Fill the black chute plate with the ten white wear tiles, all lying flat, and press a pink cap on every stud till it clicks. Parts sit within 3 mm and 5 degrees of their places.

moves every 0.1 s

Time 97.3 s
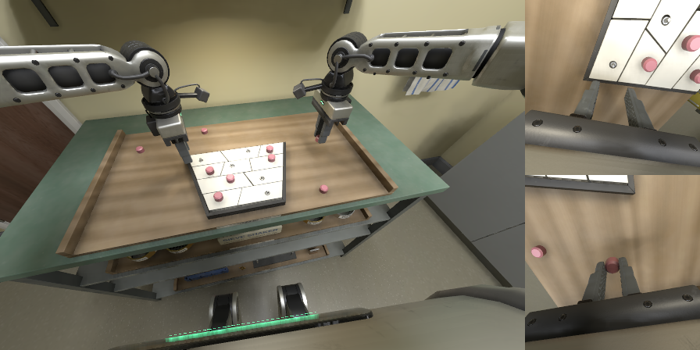C552 R541587350500600501479499598021e594519303 L447586335500600499542499409040e399522282 E493551

R443500459 L435500529501490500500
R444500459 L435501529501490500500
R445500460 L436501529500490501500
R450501463 L442503527500490501500
R458502469499501500500 L452508523501490500500
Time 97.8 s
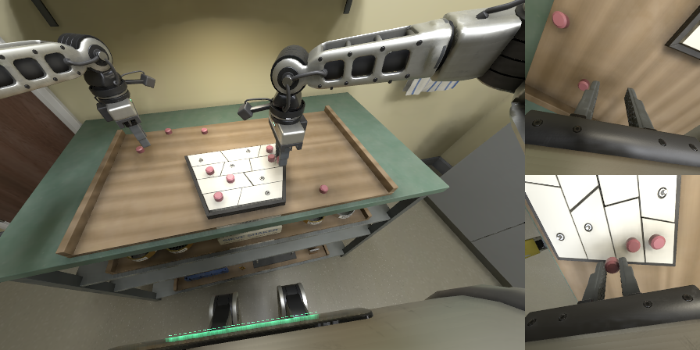C552 R512587328500600501479500598021e579517309 L412587350500600499559499419040e397525281 E493551

R468502477 L464513517501491500500
R479503485 L478518511501493501500
R490503492500500501500 L489516506
L496508503500499501500
R499500500
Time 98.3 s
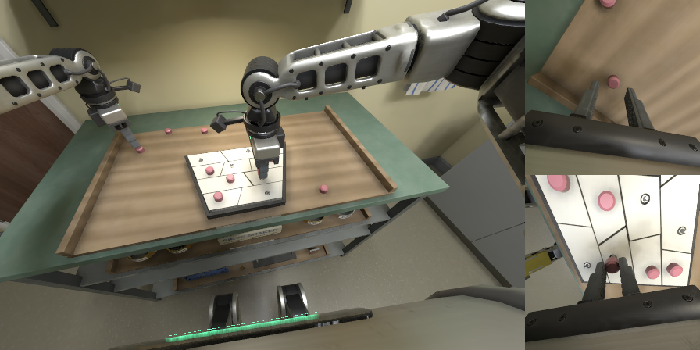C552 R501588321500600500480500598021e571517311 L400594355500600500567500426040e400530284 E493551

Re497497500
hold
hold
R501505500 L501503500
R501510501501500499500 L502506500
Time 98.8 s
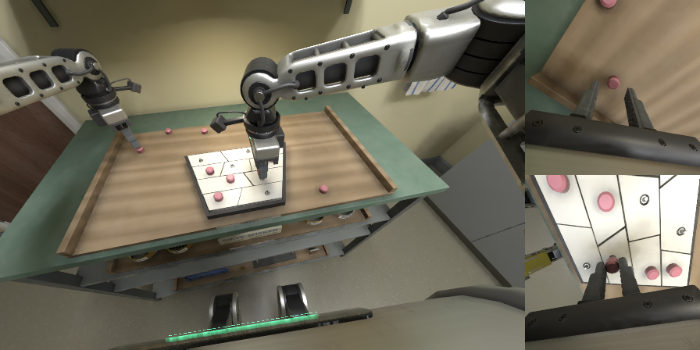C552 R501589321500600500480500598021e571517311 L400594355500600500567500426040e400530284 E493551

R501512501 L502508500
R500511500 L501508500
R500512500 L500508500
R500511500 L500507500
R500509500 L500507500
